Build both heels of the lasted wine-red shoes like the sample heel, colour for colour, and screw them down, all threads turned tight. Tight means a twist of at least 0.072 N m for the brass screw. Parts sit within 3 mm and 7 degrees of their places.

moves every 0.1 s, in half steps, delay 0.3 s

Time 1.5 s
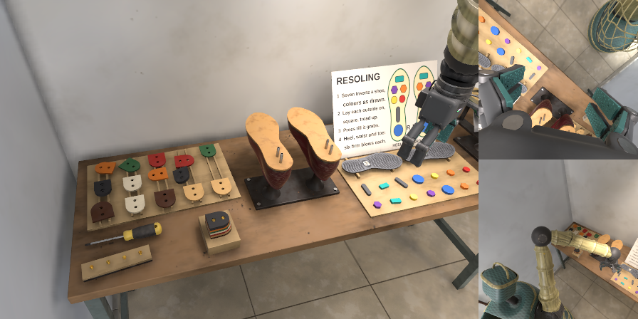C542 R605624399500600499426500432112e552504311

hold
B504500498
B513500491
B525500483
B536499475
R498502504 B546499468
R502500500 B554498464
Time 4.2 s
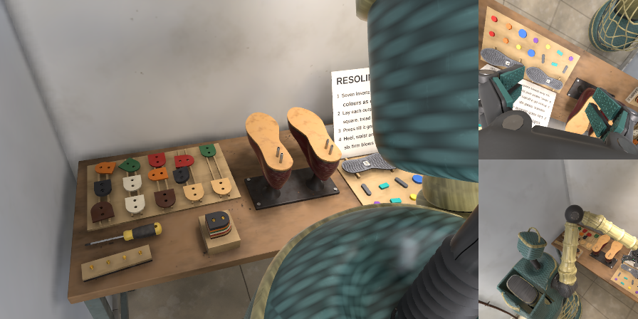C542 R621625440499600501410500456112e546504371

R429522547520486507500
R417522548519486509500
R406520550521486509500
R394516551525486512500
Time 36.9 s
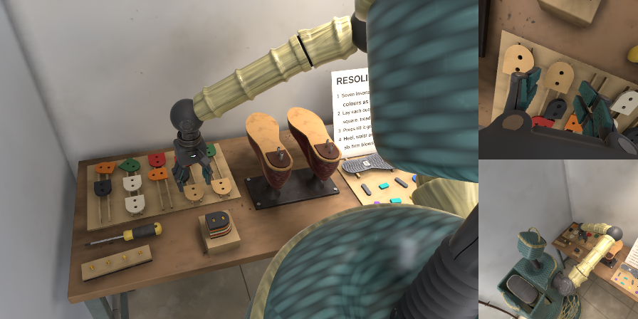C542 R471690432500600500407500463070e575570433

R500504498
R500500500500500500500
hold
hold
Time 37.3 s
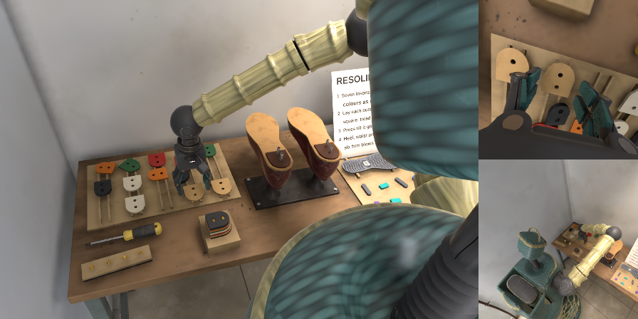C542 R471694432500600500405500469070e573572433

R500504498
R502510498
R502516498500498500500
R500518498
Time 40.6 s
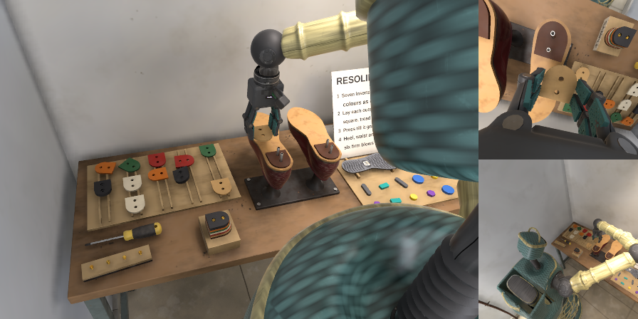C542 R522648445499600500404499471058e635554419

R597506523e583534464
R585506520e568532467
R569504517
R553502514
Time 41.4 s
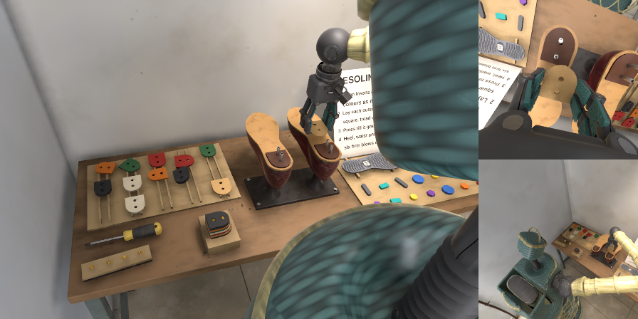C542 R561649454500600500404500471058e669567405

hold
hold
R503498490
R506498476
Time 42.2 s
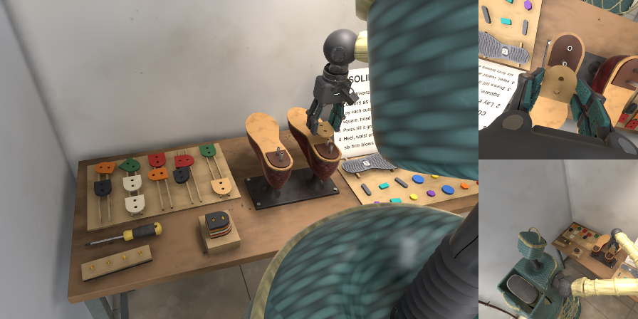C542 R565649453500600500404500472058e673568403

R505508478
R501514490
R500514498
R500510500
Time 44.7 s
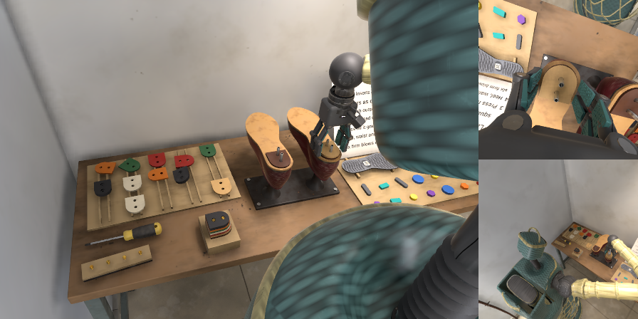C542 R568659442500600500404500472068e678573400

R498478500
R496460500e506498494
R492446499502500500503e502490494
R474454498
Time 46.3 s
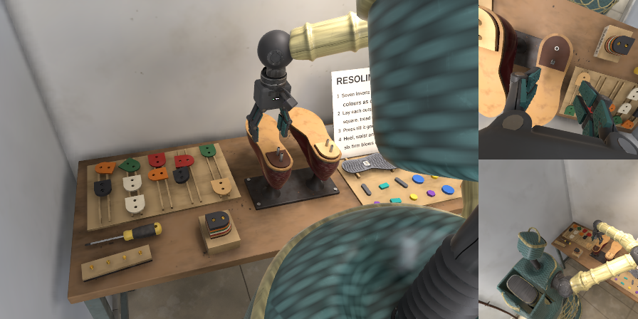C542 R521646440501600500404500470071e637552418

R420556499502498500500e412518528
R444580498e430532527
R466594500e450540525
R482602501e462546523
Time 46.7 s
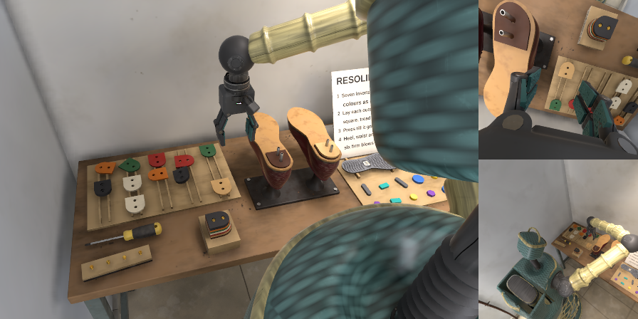C542 R499652439501600500405501470071e614551424

R490602501e470550524
R496596500500498502500
R498584500
R500566500e483530511
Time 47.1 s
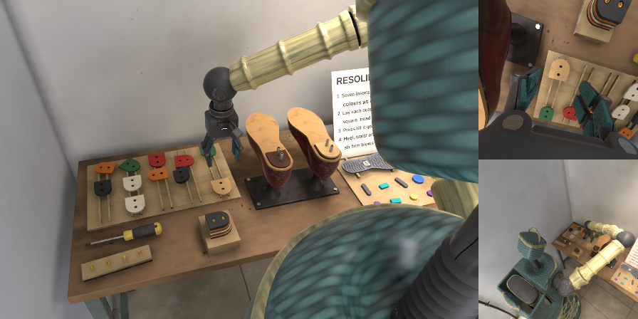C542 R492673439501600500405501470071e600559430

R500550500e489528509
R500534500e493522508
R500520500
R500508500
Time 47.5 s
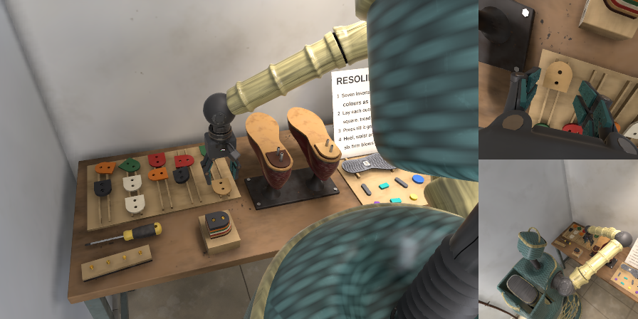C542 R491690439500600500405500469071e595568433

hold
hold
R502504498
R502510498
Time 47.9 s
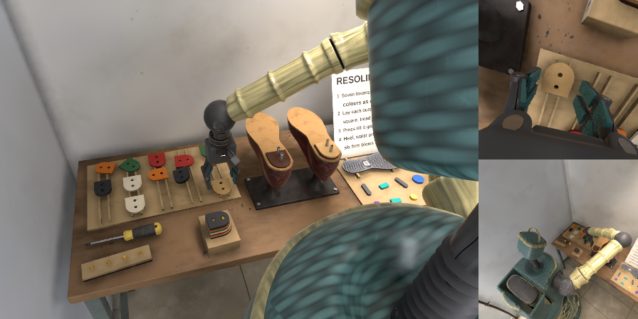C542 R491693439500600500405500469071e593571434

R502516498
R500518498
R500516500
R500510500
hold
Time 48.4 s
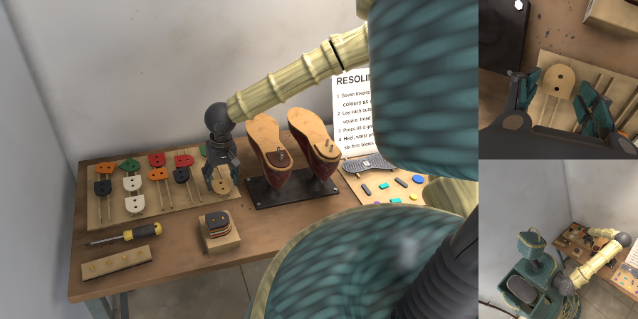C542 R492695439500600500405500469071e593572435

hold
R500498500502500500482
hold
hold
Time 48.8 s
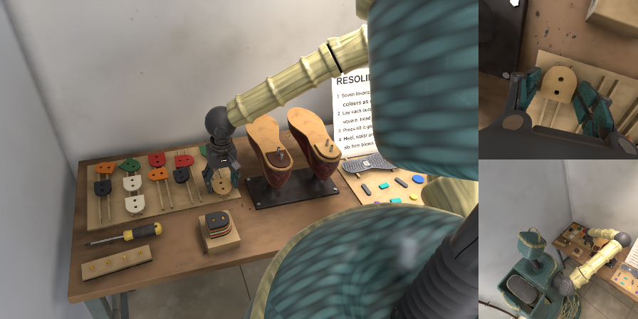C542 R492698439500600500405500469071e592573435

hold
R498498500
R498490500500500500493
R500478498500500500504e510496499
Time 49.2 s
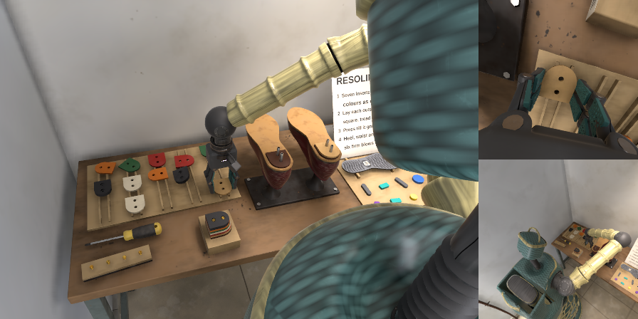C542 R492698439500600500405500469058e592572435

R500460498
R500442500
R500422500e523462486
R498406498e527460484
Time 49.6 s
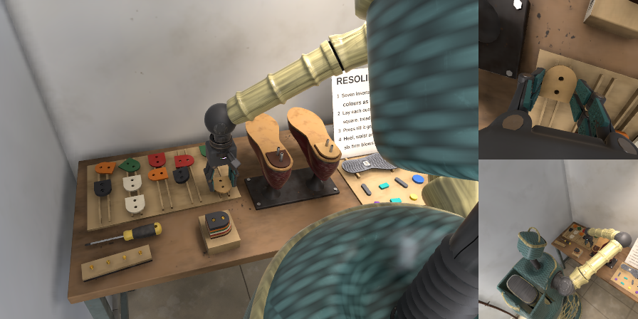C542 R492694438500600500405500469058e593572435

R500400500e525452480
R502400500498502500500e526450478
R508400501e534458478
R522404503e544460477
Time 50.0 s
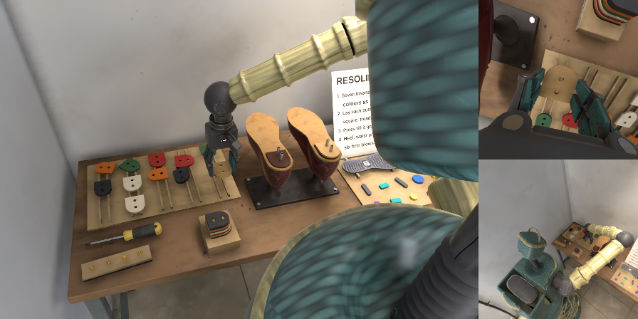C542 R492676439500600501405500469058e598564432

R544420505500502498500e558470478
R564438508e576478477
R581464512e588492478
R591484514498502500500e592506480
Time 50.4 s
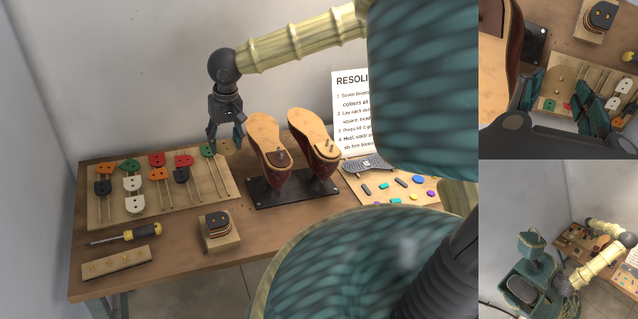C542 R496655439499600500405500470058e606554426

R587500514e583512482
R577506511e569514483
R560506508e553512486
R546504507e539512489
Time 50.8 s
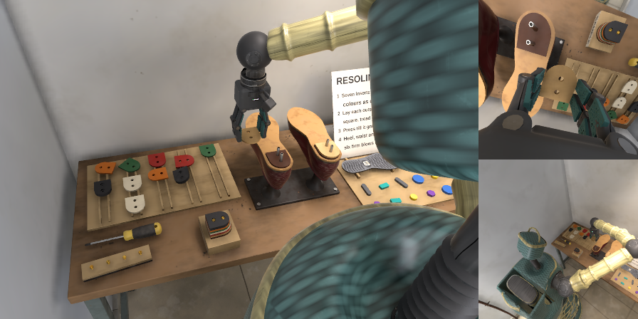C542 R514648442499600500404499471058e625552422

R530502506e527508492
R518502503
hold
hold
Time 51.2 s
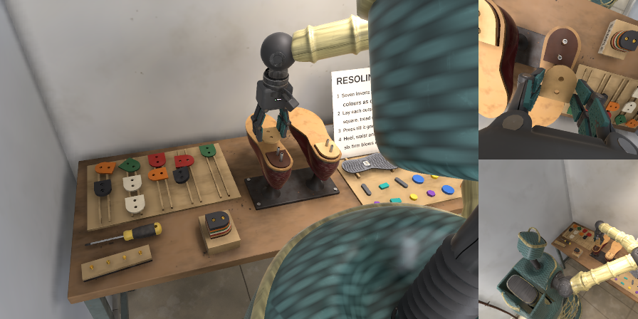C542 R526649444499600500404500471058e638555418

hold
R503498488
R508498476500502500500
R513498459
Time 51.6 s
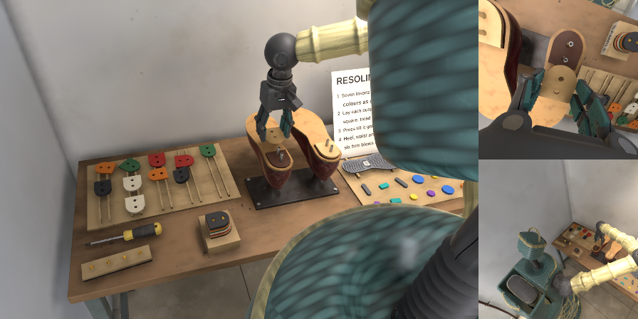C542 R528649445500600500404500471058e640555418

R514498447e523498488
R514498449e521502489
R511500463e517500493
R505508478
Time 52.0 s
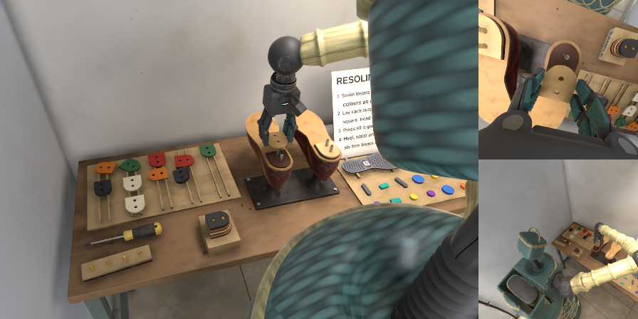C542 R530649438500600500404500472058e642554416

R501514490
R500514498
R500510500
R500506500
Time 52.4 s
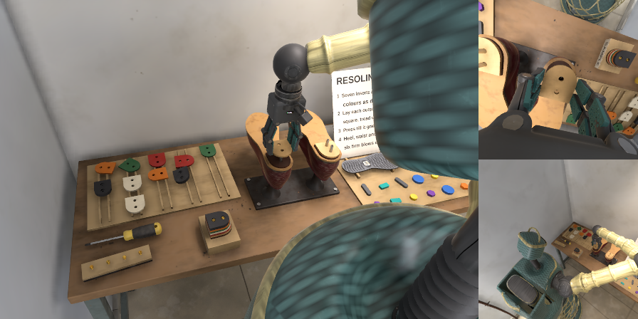C542 R532650431500600500404500472058e646554414

hold
hold
hold
R500506498
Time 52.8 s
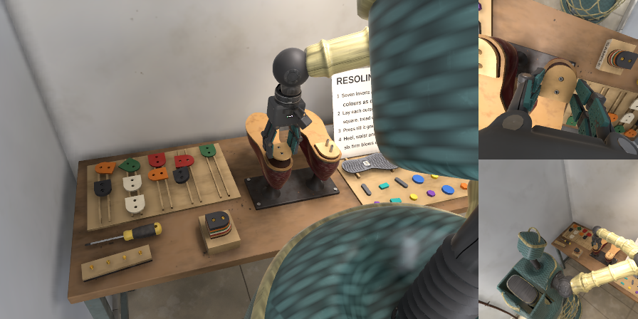C542 R532652431500600500404500472058e645555415

R500514498
R498522500
R498524500
R500518500e498512506
R500512500500500500510e502510504
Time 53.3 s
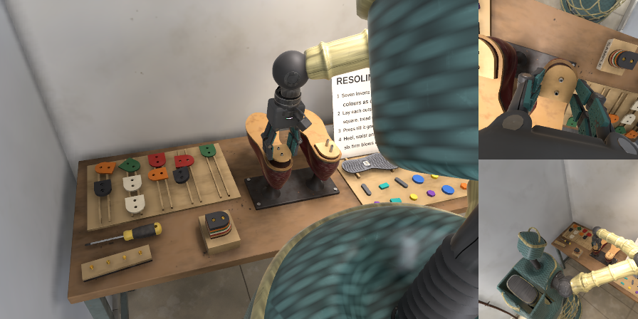C542 R532654431500600500404500472058e645555415

R500506498e500504502
hold
hold
R498496500
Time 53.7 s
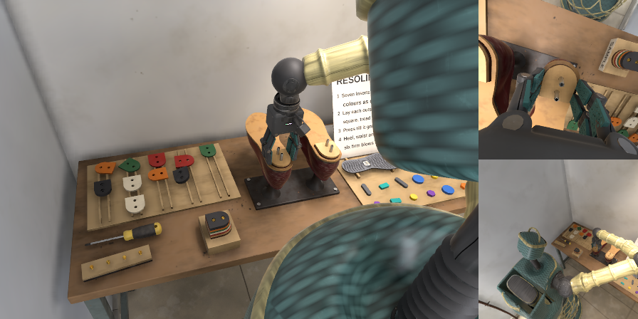C542 R532658431500600500404500472067e644557417

R500490500
R500478500
R496460500
R490448503500500500508e503482490
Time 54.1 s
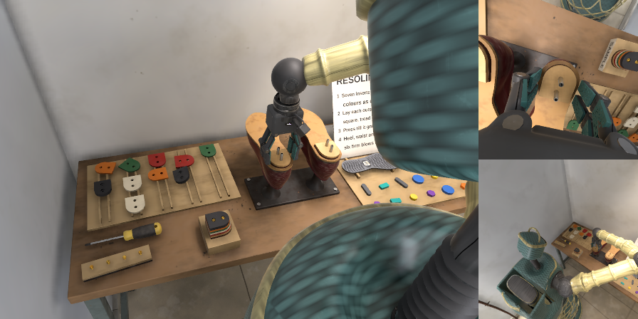C542 R532658431500600500404500472068e644557417

R473456512e482484501
R456472521e457484511
R434486532e432486523
R417496540e414490530
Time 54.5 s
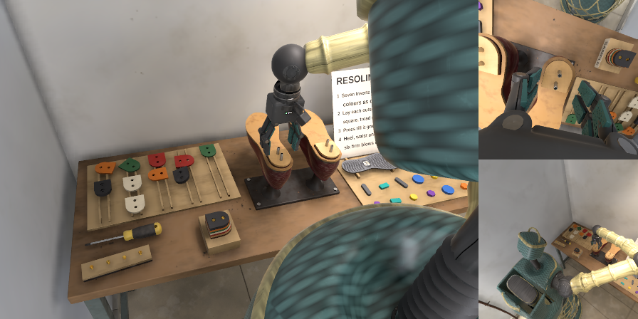C542 R531649432500600500404500472074e645554415

R407502544502502500500e404494532
R405506546e402500529
R407512546e404506528
R409522544e406514526
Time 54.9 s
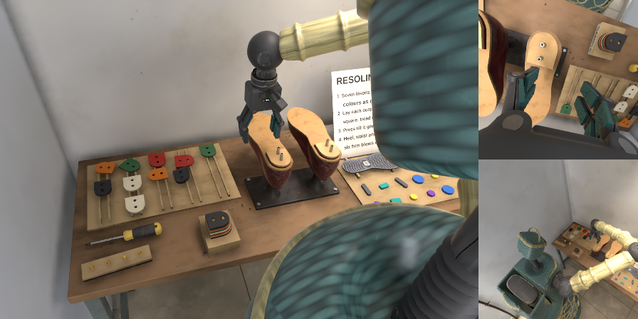C542 R515646439500600500404500472076e631551419

R411536544e406524526
R415546542502502500500e410532526
R421558539
R427568535
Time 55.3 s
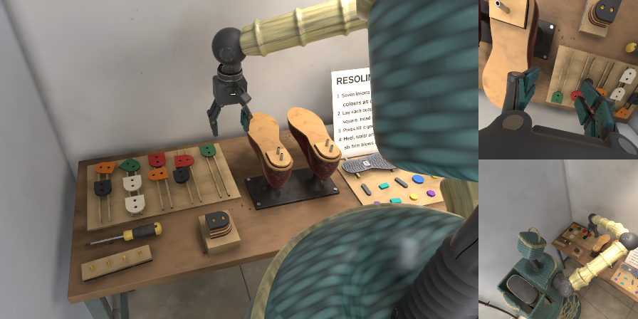C542 R495650449501600500404500473076e609552425

R434572534
R436574534502502502500e429556517
R436576532e431562515
R440578532e431562511
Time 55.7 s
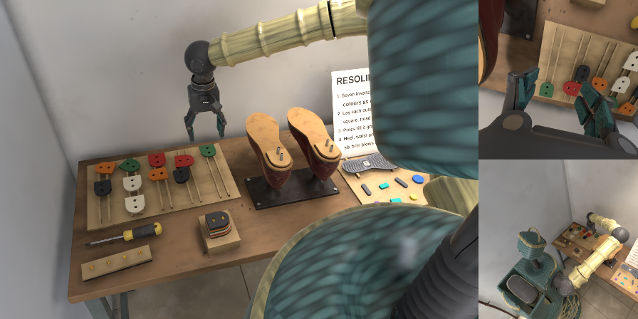C542 R477663457501600500404501474076e589560430

R448574527e439558508
R461568519
R477560510
R490550505
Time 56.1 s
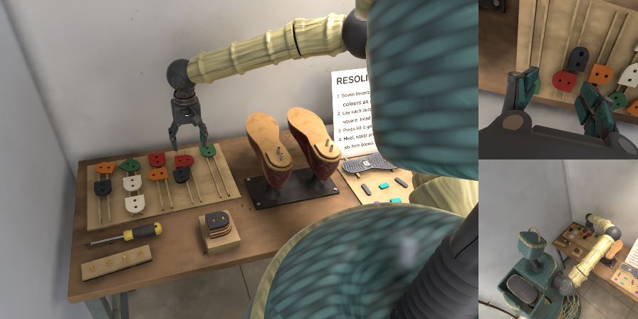C542 R464680464501600499403501475076e572573433

R498534502
R502520502
hold
hold
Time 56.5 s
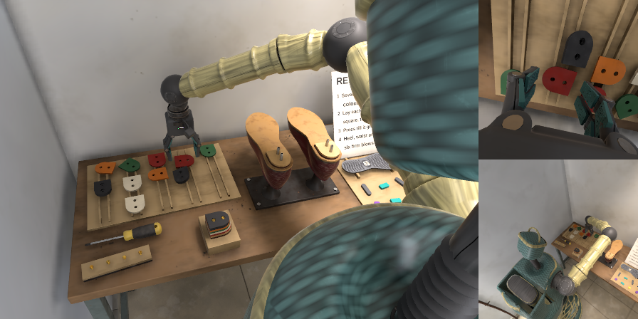C542 R459692466500600500403500475076e563582434

R500500498
hold
hold
hold
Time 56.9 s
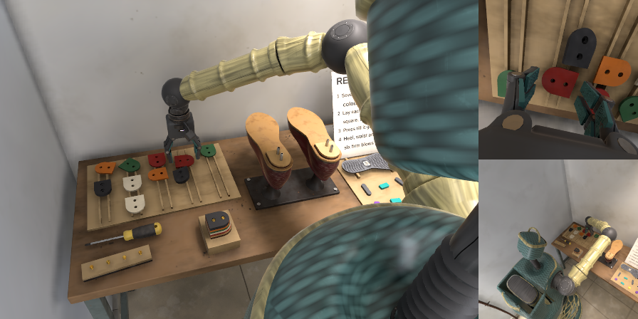C542 R459694466500600500403500475076e563583434

R500504500500502500500
R500510498e504510502
R500516498
R502518498
R502514500
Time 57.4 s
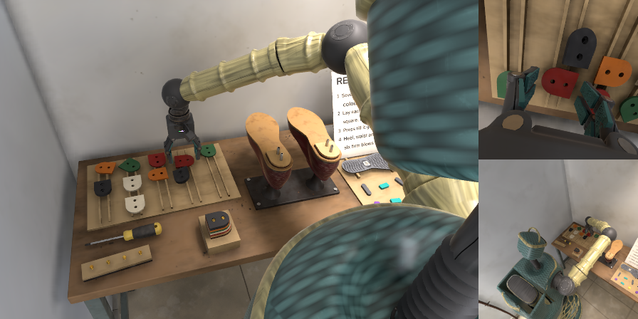C542 R459695466500600500403500475076e563583434

R500508500
hold
hold
R498500498500500500483
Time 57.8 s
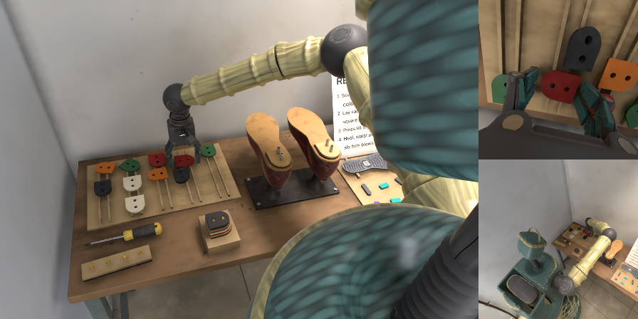C542 R460698466500600500403500476076e563586435

hold
hold
hold
R500498500
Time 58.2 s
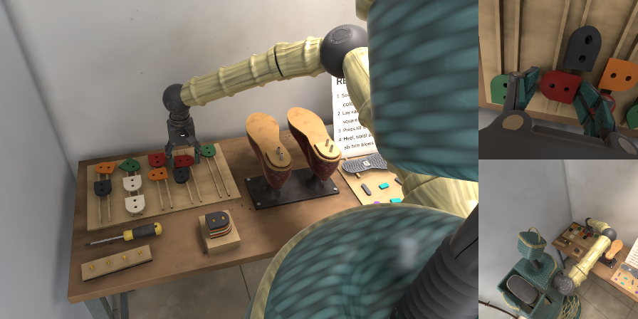C542 R459699466500600500403500475068e563586435

R500490500500500500494
R502476500
R506456498500502500500e516478499
R512440497500506500500e524466498
R526430494500516500500e538450495
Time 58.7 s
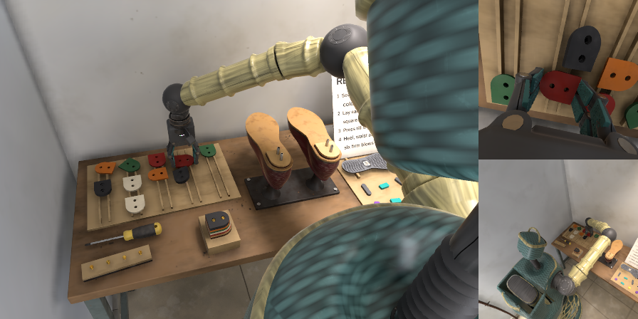C542 R459698466500600500403500476063e563585435

R541424491500524500500e549442493
R553418490498528500500e559436490
R559414488498532500500e563434486
R561412488498534498500e565438484
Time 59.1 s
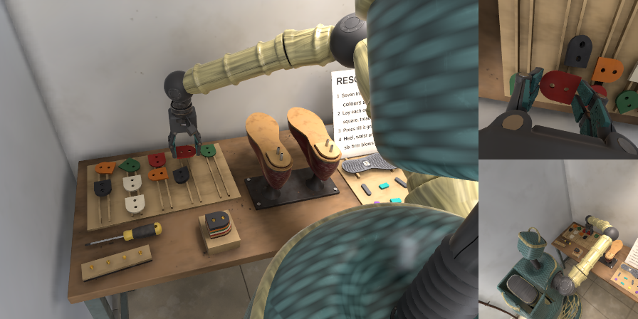C542 R462686465500600501402500482063e568577434

R561412486498534498500e565440480
R565418484498534500500e570440477
R575428483498534498500e576446475
R583440484498536498500e582454476
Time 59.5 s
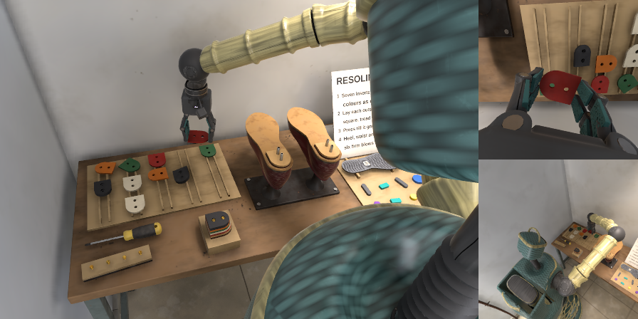C542 R475667463500600501400500505063e582563431

R591454482498538500500e586460474
R598472481498536500500e590468472
R602486479500534498500e592478472
R606498479500534498500e592486470
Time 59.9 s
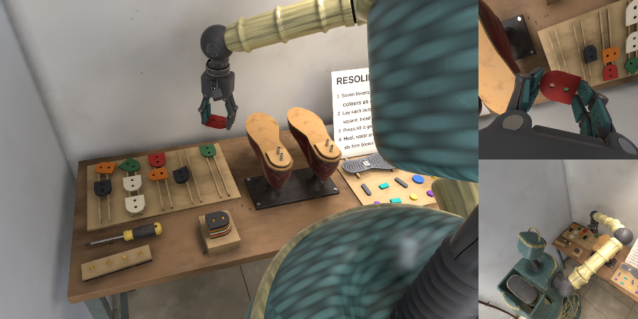C542 R491651460500600500405499531063e600551426

R606502479498534498500e592490468
R606504479498534498500e595496466
R606504479498534498500e593500464
R606504477498534498500e595504460
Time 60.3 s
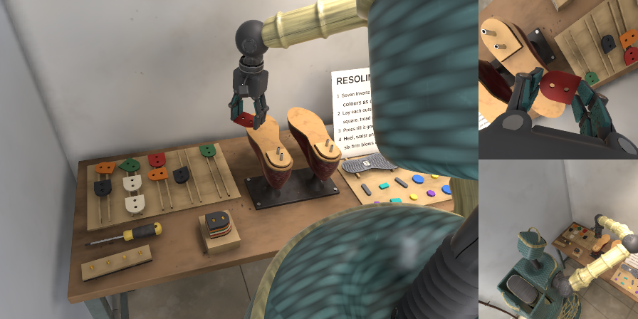C542 R513647456499600501416499555063e620545419

R606504477498534498500e595508456
R606506479500534498500e595512452
R604504479500532498500e594518450
R596504480498530498500e587524454
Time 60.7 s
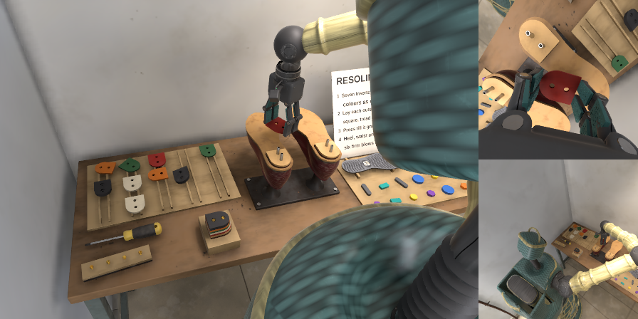C542 R536648451500600500433500575063e642545411

R585504482498528498500e579528455
R573504485500524498500
R561502488500520498500
R549502489498516498500
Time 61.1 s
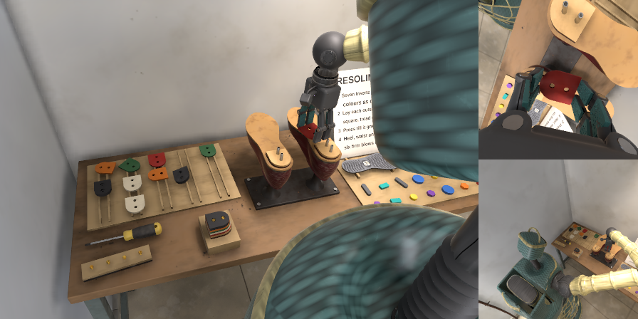C542 R559649447499600500453499588063e663550401

R539502493498512498500
R526502496500508498500
R514502497500506498500e517514493
R506500496e508510499
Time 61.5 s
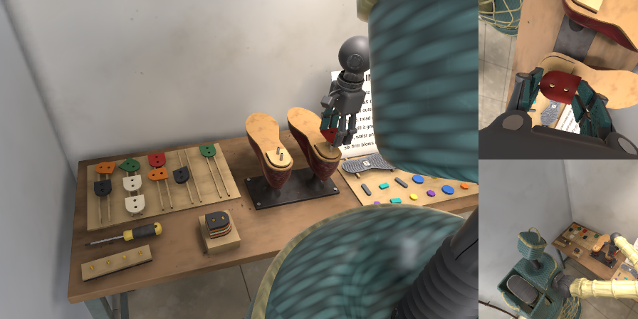C542 R573649444499600500468500595063e676555392

hold
hold
hold
R492498497
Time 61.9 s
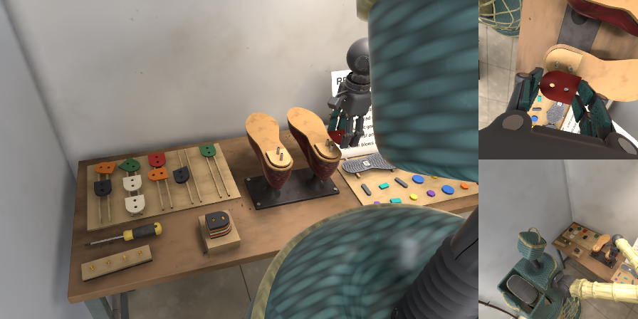C542 R577650443500600500472500596063e680558390

R482498495
R471498490
R465498488
R469500488
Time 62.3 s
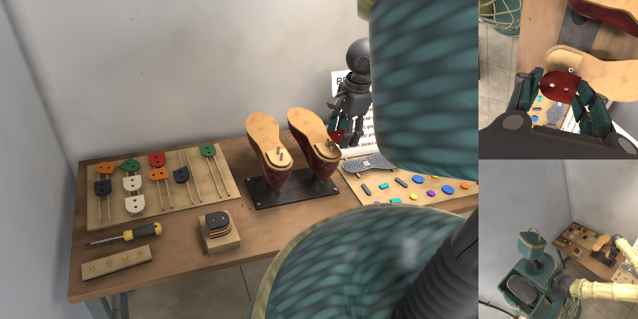C542 R576650443500600500472500596063e679558390

R479504491
R490510495
R498512500e502510506
R500510500
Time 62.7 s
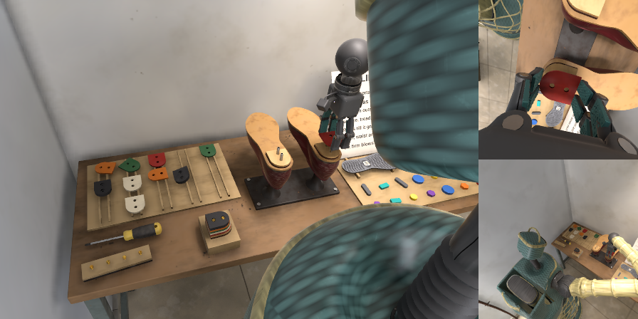C542 R570650441501600500472500596063e674553393

R500508498
R498504498
hold
hold
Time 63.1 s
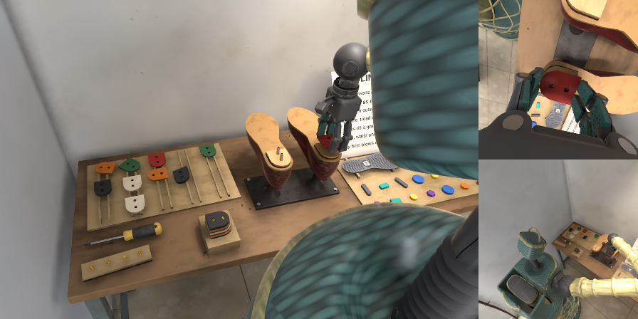C542 R569652441500600500472500596063e673553394

hold
R498506500
R498512500
R500516500
R500516498
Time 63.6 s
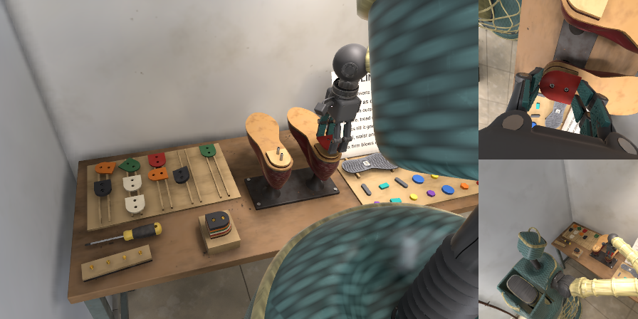C542 R569653441500600500472500596063e673554395

R500514498
R498510500500498500511
hold
hold
